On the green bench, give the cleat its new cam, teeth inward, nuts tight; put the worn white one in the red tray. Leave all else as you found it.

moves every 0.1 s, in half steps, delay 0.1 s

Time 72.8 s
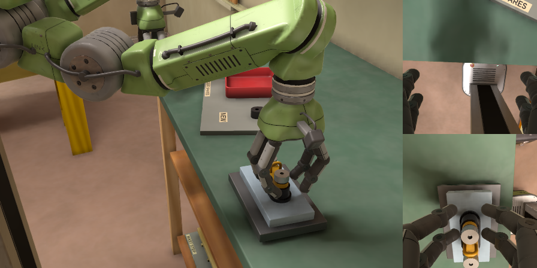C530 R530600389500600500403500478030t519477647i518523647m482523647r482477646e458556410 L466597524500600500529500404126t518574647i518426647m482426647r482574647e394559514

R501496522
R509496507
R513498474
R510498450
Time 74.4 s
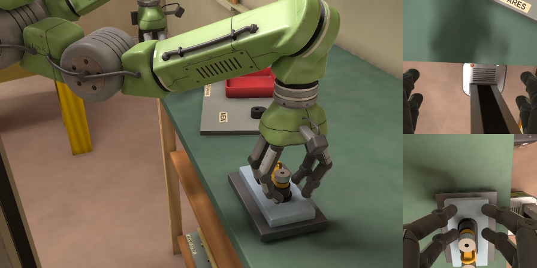C530 R529600386500600500403500478030t519477647i518523647m482523647r482475647e457556409 L466597523500600500529500404126t518574647i518426647m482426647r482574647e393559513

R501496546
R521498520
R525500479r500501500
R515500450
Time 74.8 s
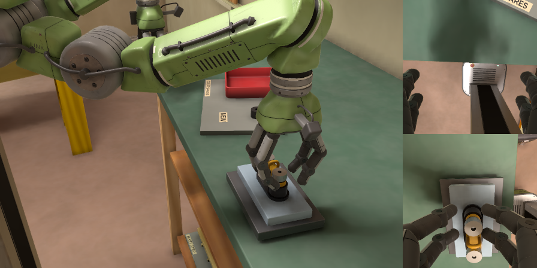C530 R532600390500600500403500477030t519477647i518523647m482525647r482477646e460556410 L466598524500600500529500404126t518574647i518426647m482426647r482574647e394559514

R494498455
R475498482
R470498524
R479496552
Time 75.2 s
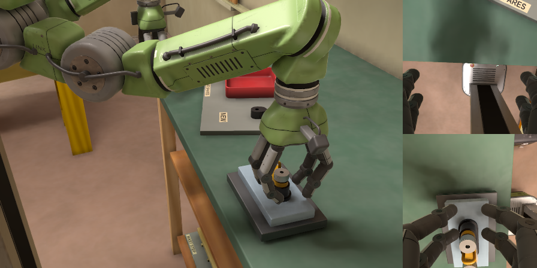C530 R529600386500600500403500478030t519477647i518523647m482523647r482476647e457556409 L466597523500600500529500404126t518574647i518426647m482426647r482574647e393559513

R501496546
R520498518
R525500479
R515500450
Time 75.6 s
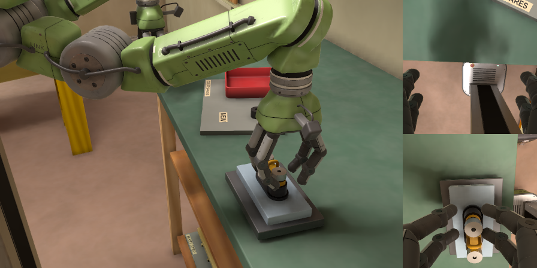C530 R532600390500600500403500477030t519477647i518523647m482526647r482477647e460556410 L466598524500600500529500404126t518574647i518426647m482426647r482574647e394559514

R494500455
R475498482
R469496523
R479496552
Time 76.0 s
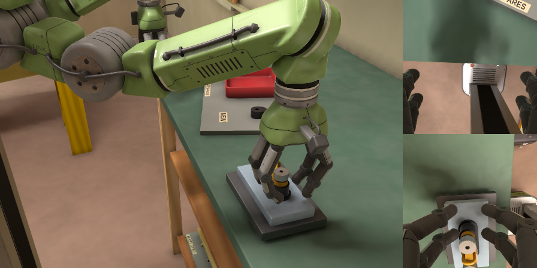C530 R529600386500600500403500477030t519477647i518523647m482523647r482476647e457556409 L466597523500600500529500404126t518574647i518426647m482426647r482574647e393559513

R501498546
R521500520
R525500479
R515500450
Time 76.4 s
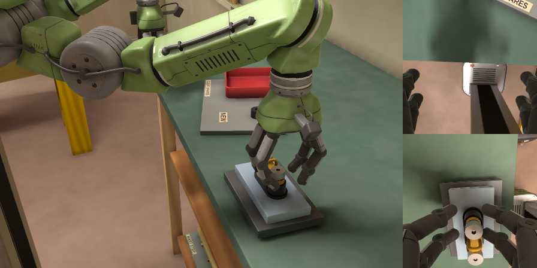C530 R532600390500600500403500477030t519477647i518523647m482526647r482477647e460556410 L466598524500600500529500404126t518574647i518426647m482426647r482574647e394559514

R494500455
R475498482
R471496522
R478496550
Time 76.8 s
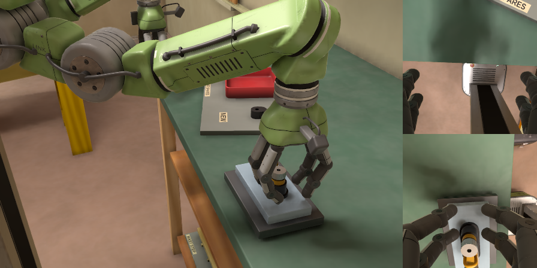C530 R529600386500600500403500477030t519477647i518523647m482523647r482477647e457556409 L466597523500600500529500404126t518574647i518426647m482426647r482574647e393559513

R495500542
R508504518
R511502491
R508500474
